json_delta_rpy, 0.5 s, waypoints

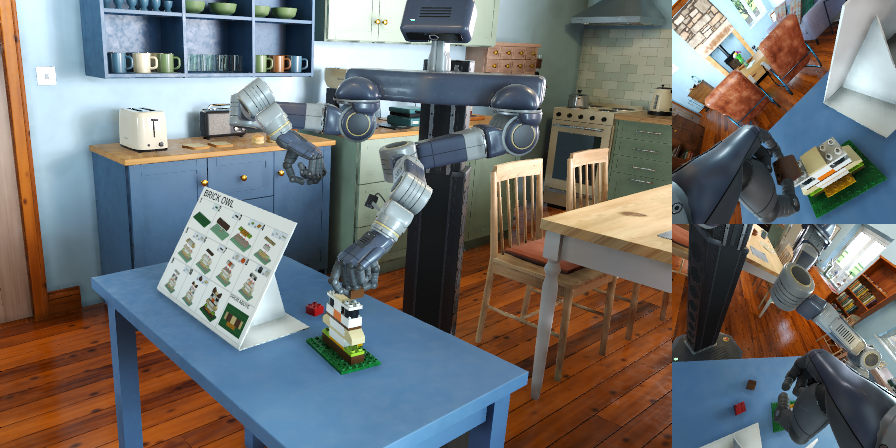R 394 -227 317, 0 0 -100, -33 95 0, 0, tips 17 38 106, 19 57 108, 6 43 74, -10 40 66, -22 39 60. L 592 -29 152, 0 0 -100, -76 65 0, 16, tips 18 -25 107, 17 -66 108, 6 -45 62, -10 -42 56, -22 -42 51. Base. Camera 1698 331 641, -90 -33 -28, -35 94 3

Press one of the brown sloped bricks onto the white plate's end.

{"right": {"position": {"x": 0.3, "y": -0.1, "z": -0.3}, "rotation": {"roll": -0.1, "pitch": -0.3, "yaw": 0.0}, "thumb": {"thumb_x": 0.1, "thumb_y": 0.1, "thumb_z": 0.0}, "index": {"index_x": 0.2, "index_y": -0.3, "index_z": -0.5}, "middle": {"middle_x": 0.0, "middle_y": 0.3, "middle_z": -0.5}, "ring": {"ring_x": 0.0, "ring_y": 0.1, "ring_z": -0.2}, "little": {"little_x": 0.2, "little_y": -0.1, "little_z": 0.0}}, "left": {"position": {"x": -0.8, "y": -1.9, "z": -14.7}, "rotation": {"roll": -0.4, "pitch": 0.1, "yaw": -1.5}, "grip": 0.01, "thumb": {"thumb_x": 1.3, "thumb_y": -21.6, "thumb_z": -9.7}, "index": {"index_x": 4.2, "index_y": 20.9, "index_z": -11.3}, "middle": {"middle_x": 0.0, "middle_y": 0.0, "middle_z": -0.1}, "ring": {"ring_x": -0.5, "ring_y": 0.5, "ring_z": 0.7}, "little": {"little_x": 0.4, "little_y": 0.0, "little_z": -0.2}}, "base": {"forward": -0.1, "left": 0.2, "turn_left": 0.0}}
